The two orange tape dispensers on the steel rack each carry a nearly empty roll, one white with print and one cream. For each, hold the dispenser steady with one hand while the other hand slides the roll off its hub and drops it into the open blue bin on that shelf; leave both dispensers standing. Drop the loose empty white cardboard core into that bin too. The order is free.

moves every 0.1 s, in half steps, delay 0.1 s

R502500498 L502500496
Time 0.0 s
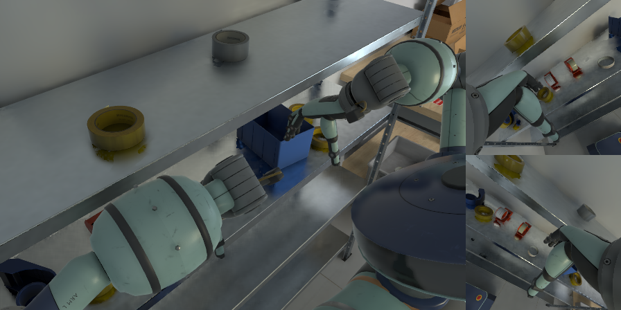C539 R546628419500600501429499570096t515488623i521606624m504606625r487607622e630601448 L489641371500600500572500431096t515512623i521394624m504394625r487393622e450606296

R502498496 Lm500502500
Li498500500m500519499r500511501
Li496500500m500544485r500542494
Li495500500m502555462r502563467
Lm502541456r503551448
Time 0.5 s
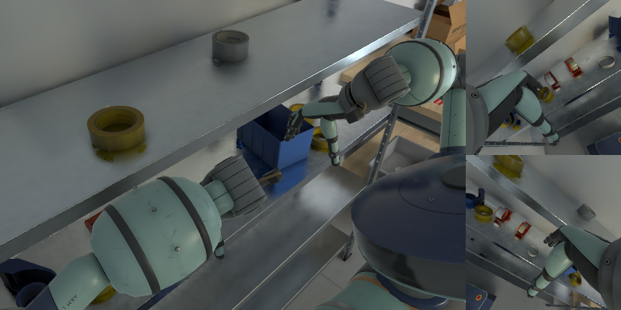C539 R546628419500600500429499570096t515488623i521606624m504606625r487607622e630602448 L489641371500600500572500431085t515512623i518395624m504428617r487423620e450606296

Li498500500m502517469r503523456
Lm501504487
Lm500501494r500500492
Lm500500496
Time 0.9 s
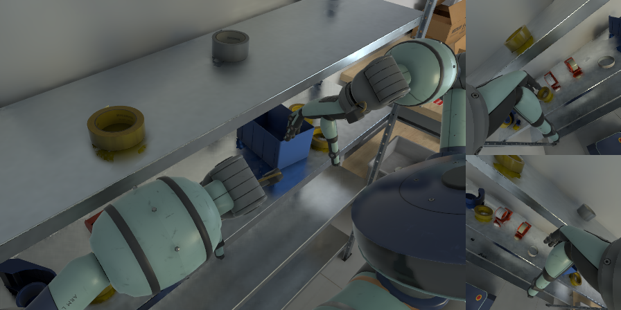C539 R546628419500600500429499570096t515488623i521606624m504606625r487607622e630602448 L489641371500600500572500431071t515512623i515395624m506456578r490460569e450606296

Lm500500497
Ri501500500r500489501
Ri502500500m501500500r500458494
Ri502500500m502500500r502437467
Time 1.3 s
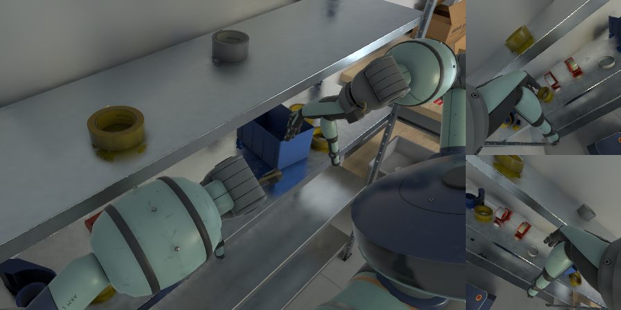C539 R546628419500600500429499570096t515488623i522605624m504606625r487599622e630602448 L489641371500600500572500431072t515512623i515394624m506456575r490460567e450606296

Rm502500500r503449447
Rr502478457
Rr501496479
Rr500499493
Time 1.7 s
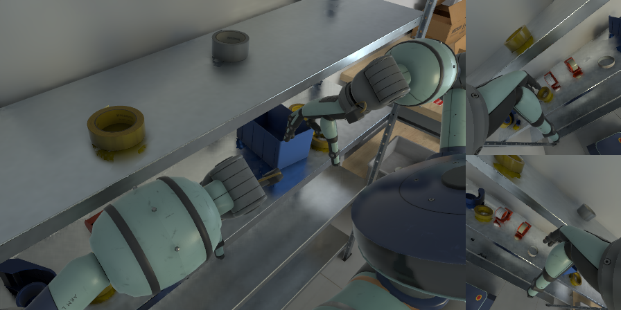C539 R546628419500600500429499570096t515488623i523606624m506606625r490540571e630602448 L489641371500600500572500431072t515512623i515394624m506456575r490460567e450606296

Rr500500495
R502502496 L504502498
R502514496e487522507 L504514498e495528508
R502530496e487538507 L504530498e496546506
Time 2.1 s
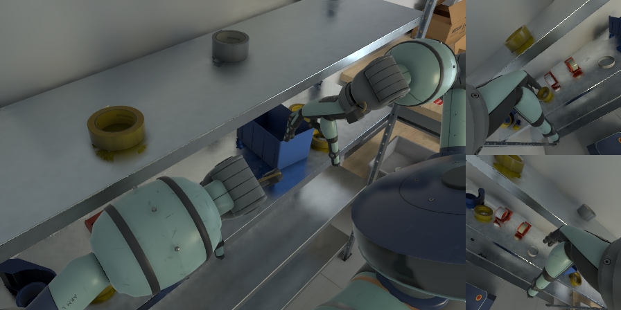C539 R546629419500600501429499570096t515488623i523606624m506606625r490540566e630602448 L489642371500600500572500431072t515512623i515394624m506456575r490460567e450607296

R502544498e487554507 L504544498e494560506
R502550498e487556509 L502550498e494562506
R502546496e487552509 L502546498e494558506
R502542496e487548507 L504542498e494556506
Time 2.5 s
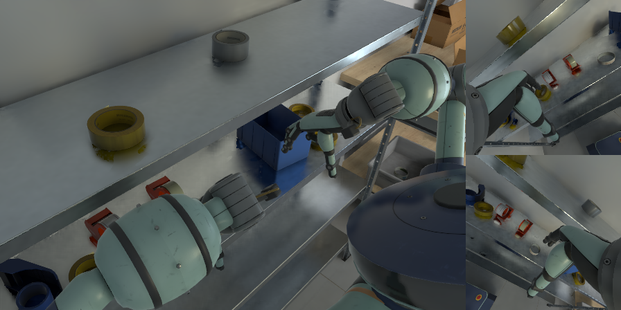C539 R546640419500600500429500570096t515488623i523606624m506606625r490540566e630613448 L489653371500600500572500431072t515512623i515394624m506456575r490460567e450617297

R502538496e488546505 L504536498e496554506
R504540496e487550507 L504538496e496556506
R502538496e487548507 L504538498e496554506
R502538498e487548507 L504538498e496554506
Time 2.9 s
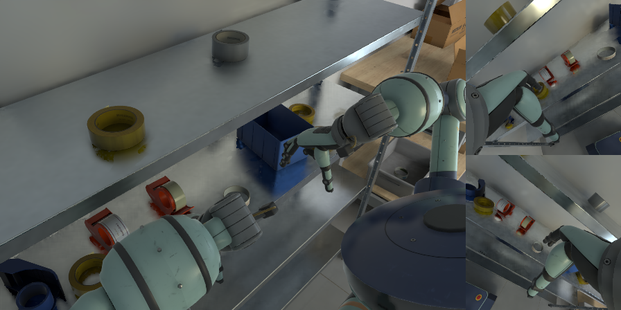C539 R546648419500600500429499570096t515488623i523606624m506606625r490540566e630622448 L489661371500600500572500431072t515512623i515394624m506456575r490460567e450626297

R502536498e488546505 L502536498e496552506
R502526498e488542503 L502526498e498548504
R502510496
L504500496
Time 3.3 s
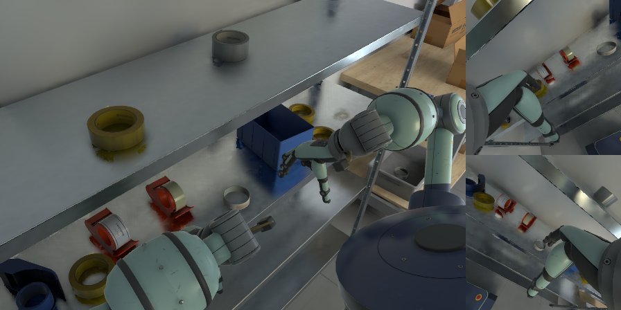C539 R546655419500600501429499570096t515488623i523606624m506606625r490540566e630629448 L489668371500600500572500431072t515512623i515394624m506456575r490460567e450634296

hold
hold
hold
R495508508 L499506510504500500500t500499500i500501500
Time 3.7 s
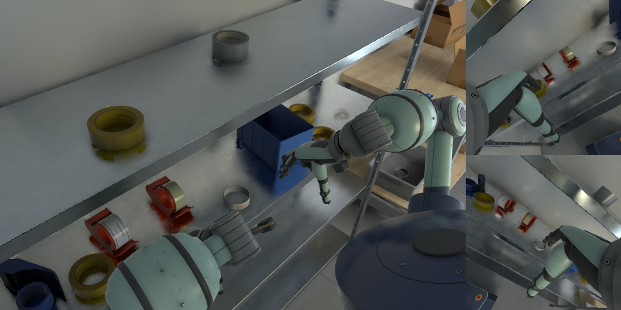C539 R546655419500600501429499570096t515488623i523606624m506606625r490540566e630628448 L489667371500600500572500431072t515512623i515394624m506456575r490460567e450633296

R488516519 L494510524508502499500t500496501i500504501
R475530540 L486518547514506497500t500492501i500507501
R463542557 L477526566520508498500t500490501i500509501
R456554571502500502500 L469532584524508496500t500489501i500510501r500499499
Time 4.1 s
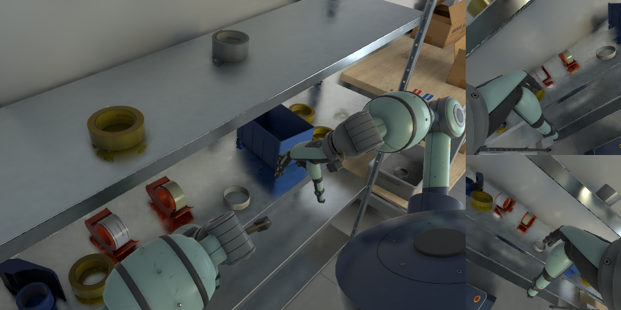C539 R542659425500600500429500570096t515488623i523606624m506606625r490540566e629633451 L487670378501600507570505429062t515506624i516401625m506456575r490460567e448639298

R454558579 L467536592529508494500t500489500i500510500
R452558580e478538520 L469536594530510496500t500489500i500511500
R452560578502502502500 L469536592530510496500t500489500i500511500
R452562576 L467536592530510496500t500490500i500506500e488562521
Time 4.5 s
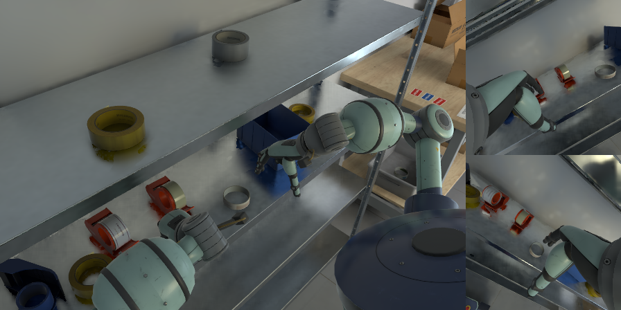C539 R531672442499600501429499570096t515488623i523606624m506606625r490540566e627641455 L480678399505596526566516426042t515493625i516414625m506456575r490459566e445651303

R452564574 L465538593531510494500i500507500m500500499
R454568575502500502500 L465542593531510494500t500502500i500501500
R454572571 L465546592533508495500t500501500i500503500
R459572563 L463552587535508495500t500500499i500502500
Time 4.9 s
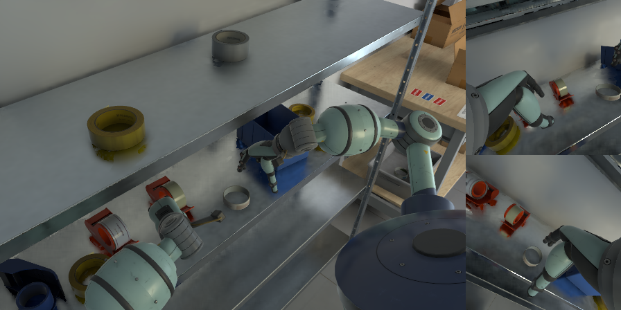C539 R521686459499600501429498571096t515488623i523606624m506606625r490540566e622649458 L472686419511589545561529426033t515487625i516421625m506456574r490459566e443664307

R464566553502500502500 L461558581535510495500t501486498i501514498m500500499r500500499
R475548538 L462562571532510497500t500499500i500501500m500500501r500501500e508582527
R486528521 L467558558528508496500t499499500i499500500m500500501e512578525
R495512508 L477544538522506496500t499504501i499494501r500500501e512564521
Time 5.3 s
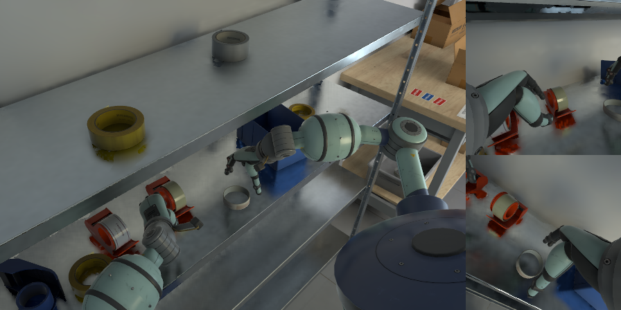C539 R514698470498600502429497571096t515488623i523606624m506606625r490540566e618654460 L464698437518576562557543431024t516481624i516427625m506456574r490460566e444680311

L488528523514504497500e511546517
L495512510508502501500
hold
hold
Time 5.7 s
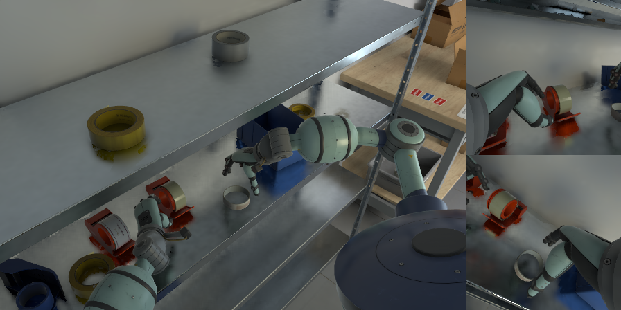C539 R514700470498600502429497571096t515488623i523606624m506606625r490540566e618654460 L461703442520570568556549433029t515484625i515423626m506456574r490460566e445687312

hold
hold
hold
R502496496 L504498496
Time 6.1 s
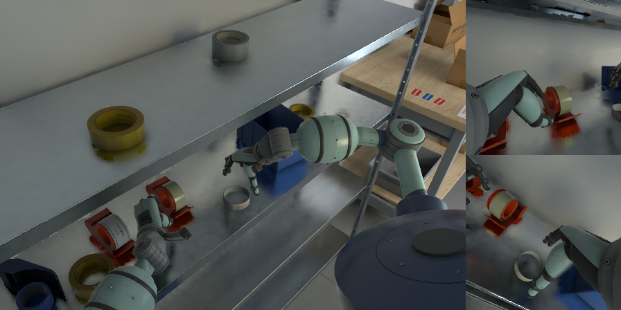C539 R513699470498600502429497571096t515488623i523606624m506606625r490540566e618654460 L461703442520570568556549433029t515484625i515423626m506456574r490460566e445687312

R502496494
L504498496
L504498496
hold
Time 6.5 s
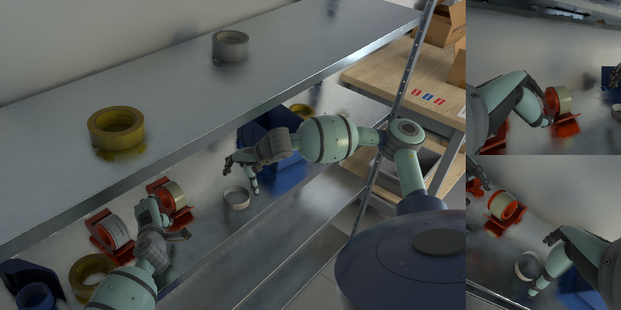C539 R514699470498600502429497571096t515488623i523606624m506606625r490540566e618654460 L461703442520570568556549433029t515484625i515423626m506456574r490460566e445687311

hold
R500510500 L506508504
R496524504 L507520511500498498500
R491542507e471516506 L512532521
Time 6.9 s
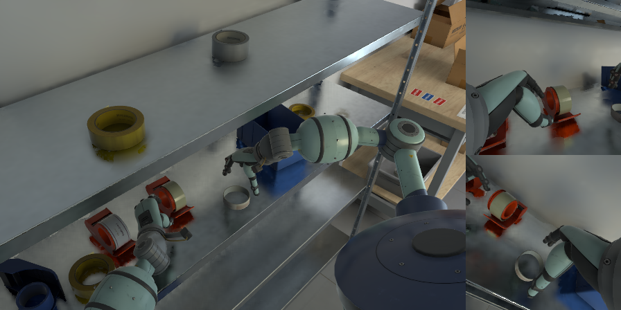C539 R513701470498600502429497571096t515488623i523606624m506606625r490540566e617655460 L462704442520570568556549433029t515484625i515423626m506456574r490460566e446688313

R489554507e469518506 L516538527500498500500
R494550506 L518534527500498500500
R498540502500500502500t500502500i500495501m500498500 L520524522t500496500i500502500
R500526498t500505501i500492501m500495500 L521512516t500493500i500506500
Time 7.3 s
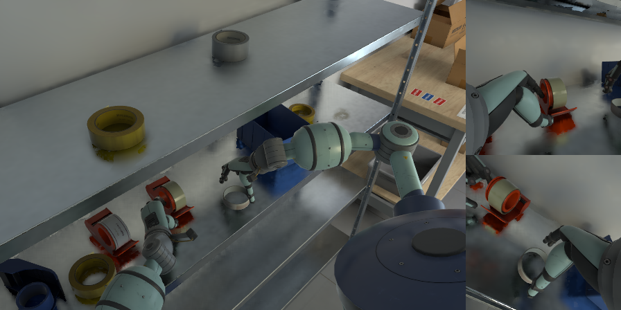C539 R511711472498600502429497571096t515488623i523605624m506606625r490540566e615658461 L464712448520570569558548434028t515484625i515423626m506456574r490460566e449694318

R502522496t500508501i501490501m500492500 L519506512t500490500i500509500
R502512496t500510501i501490500m500490500 L512504505t500489500i500510500
Rt500510500i500490500m500489500 Li500511500
Rt500510500i500496500m500489500 Lt500497499i500505499r500500499
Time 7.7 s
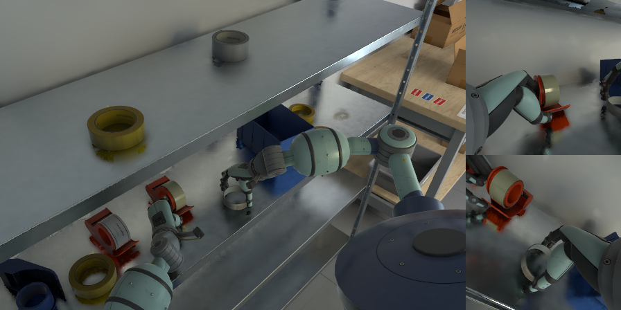C539 R511715472497600502429496571082t515498624i524592625m506596625r490540566e615659461 L467713451520570569558548434016t515475625i515430626m506456574r490460566e450696321

Rt500504501m500499500 Lt501489497i502513496m500500497r500500497
Rt501512502i499494501m500499500r500501498 Lt502481494i503520493
Rt501520502i499489501m500494500r500500497 Lt502480494i503521493m500500497r500500497
Rt501522500i499488500m500492499r500500497 Lt502478493i503523493m500500497r500500497
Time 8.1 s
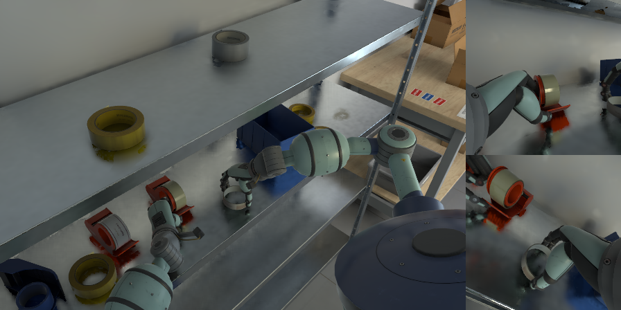C539 R511715472497600502429496571077t515501625i524592626m506592625r490540565e615659461 L467713451520570569558549434015t515474624i515432625m506456572r490460564e450696321

Ri499486500m500490499r500500497 Lm500500497r500500497
R502496498r500500497 Lm500500497r500500497
R504488500502502502500m500492500r500500497 Lm500500497r500499497
R504472500502502504500t501521500r500501497
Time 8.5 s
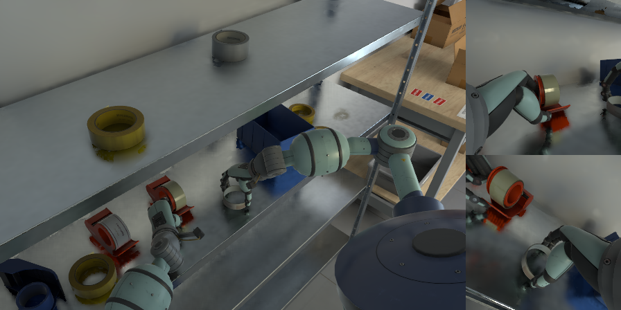C539 R511715472497600502429496571074t515502625i524591625m506591625r490540561e615659461 L467713450520570569558549434014t514474624i515432626m506456568r490460560e450696321

R506448500503504510500 Lm500500497r500499497
R508424503505504516500r500501497
R511406509504506520500 Lm500500497r500499498
R513398515504508520500
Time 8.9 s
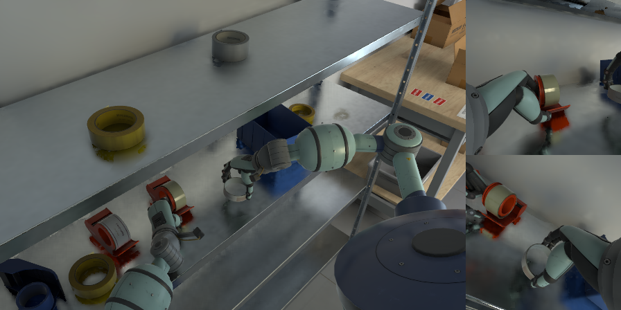C539 R511702473488599505432488572074t515502625i524591625m506591625r490542558e621657460 L467713450520570569558549434014t514474624i515432626m506456565r490458557e450696321

R518404531506508521500r500501499e521480494
R524414548506508521500 Lt503478494m500499499r500499500
R531432569504506520500
R536454583505506518500
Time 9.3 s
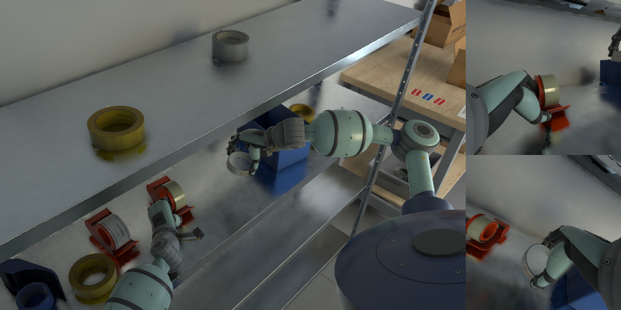C539 R516681484472595511440474575074t515502625i524591625m506591625r490543556e629654458 L467713450520570569558549434015t514474624i515432626m506455563r490457556e450696321

R539476593505506514500
R538486597503504512500
R538492599503504510500
R538494597503504510500
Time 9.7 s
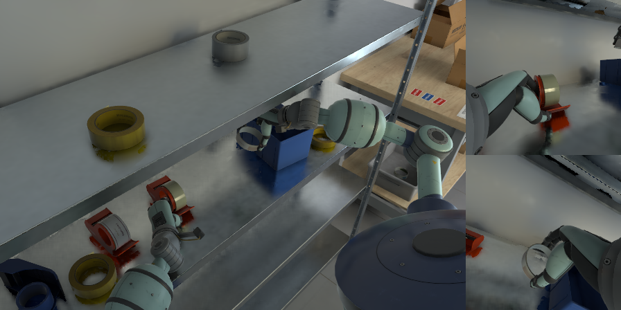C539 R522677502464592514445467577074t515502625i524591625m506591625r490543556e636658456 L467713450520570569558549434015t514474624i515432626m506455563r490457556e450696321

R538494597503504510500
R538492599503504512500e479500506
R538492597503504512500e471500510
R539492595505504510500
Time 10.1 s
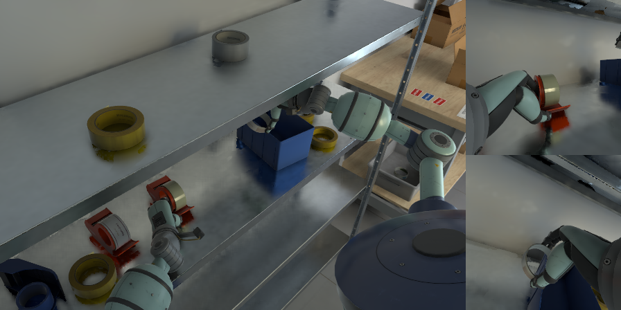C539 R530676523457589516450462577074t515502625i524591625m506591625r490543556e637659456 L467713450520570569558549434015t514474624i515432626m506455563r490457556e450696321

R535494587503504508500
R532494577503504508500 Lt504478493
R522494554503502508500
R514496531
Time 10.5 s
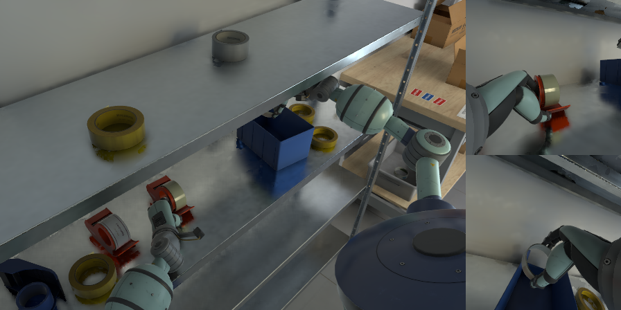C539 R537675542452586519454457578074t515502625i524591625m506591625r490543556e633661458 L467713450520570569558549434015t514474624i515432626m506455563r490457556e450696321

R507498511
hold
hold
R500508494
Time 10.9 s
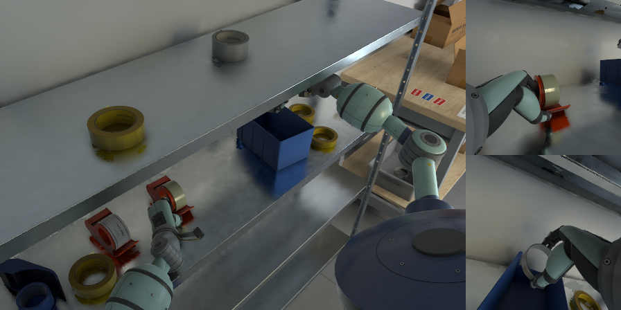C539 R538675545451585520455456577074t515502625i524591625m506591625r490543556e633661458 L467713450520570569558549434015t515474624i515432626m506455563r490457556e450696321

R500518496498502498500
R500538496496502496500
R500554496494502494500t502520500r500501499
R500566496493502491500
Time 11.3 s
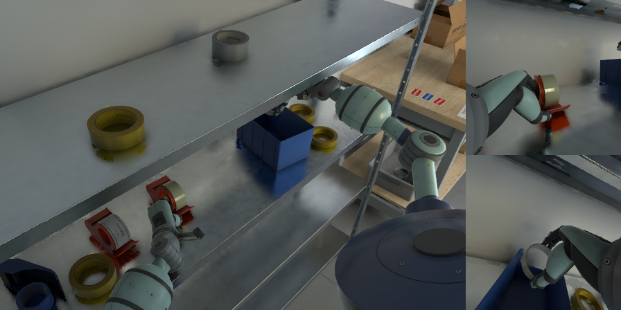C539 R538682545454587518454459579074t515502625i524591625m506591625r490543556e632662458 L467713450520570569558549434015t515474624i515432626m506455563r490457556e450696321

R500568496493502491500
R500566496492500493500
R502560496492500493500t501515500i499490500m500494499
R502544496t500505500i500497500m500498500
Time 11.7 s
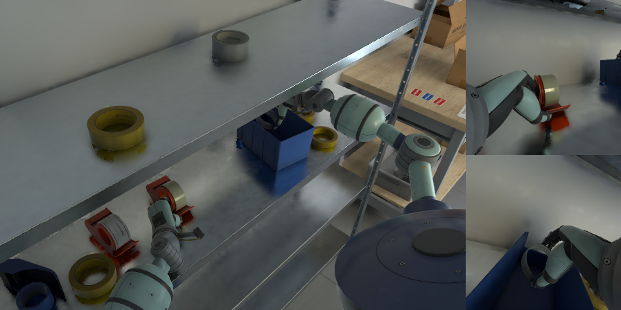C539 R537697545458590513453466581075t515501625i524591625m506591625r490543555e630666459 L467713450520570569558549434015t515474624i515432626m506455563r490457556e450696321

R500528494498502496500t500499500i500501500m500501500
R500512494
Ri500501500m500501500
Rt500500501i500501500m500501500
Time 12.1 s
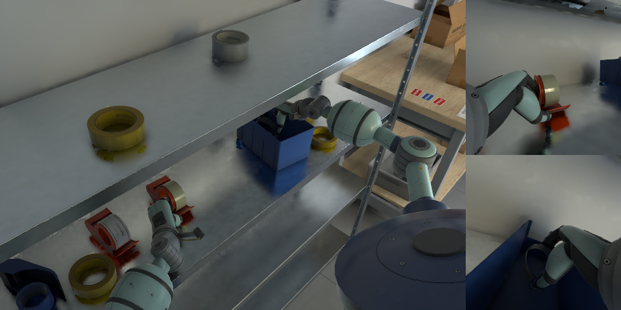C539 R537701545460591513453468582079t515499625i524593625m506592625r490543555e630667459 L467713450520570569558549434015t515474624i515432626m506455563r490457556e450696321

Rt500498500i500503500m500503500
Rt500494500i500509500m500509500r500499503
Rt500493499i500506500m500508500r500499505
Rt500496500i500503500m500505500r500499505
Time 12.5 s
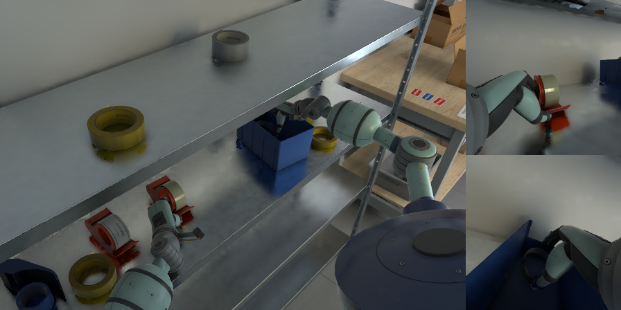C539 R537701545460591513453468582090t515494625i524600625m506598626r490543557e630667459 L467713450520570569558549434015t515474624i515432626m506455563r490457556e450696321

Rr500499505
R502488496500500502500t500501500r500499505
R502474496502500502500r500499504
R504448496506498506500r500499503e478486504
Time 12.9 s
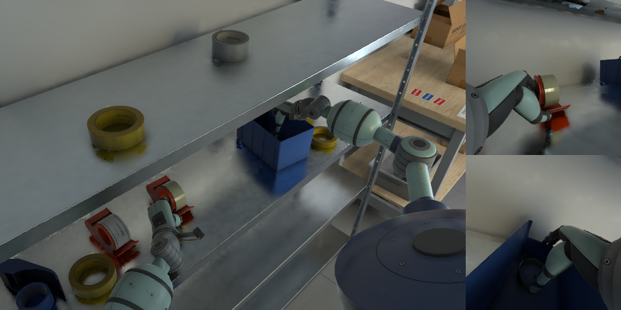C539 R537699545459590513453467582093t515493624i524601625m506601625r490541564e630666459 L467713450520570569558549434015t515474624i515432626m506455563r490457556e450696321

R504422494507498509500
R501404488507498511500
R492398477507496513500t500499500i500501500
R473426456503492512500t500496499i500504500m500504500
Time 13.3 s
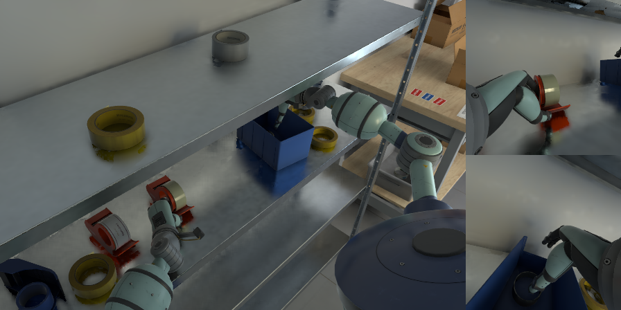C539 R537683544454587517454460579093t515493624i524601625m506601625r490541566e632662458 L467713450520570569558549434015t515474624i515432626m506455563r490457556e450696321

R452462428495490510500t500495499i500505499m500505500
R439494411489490507500
R433504406487488507500
R433508406488488505500e463494509
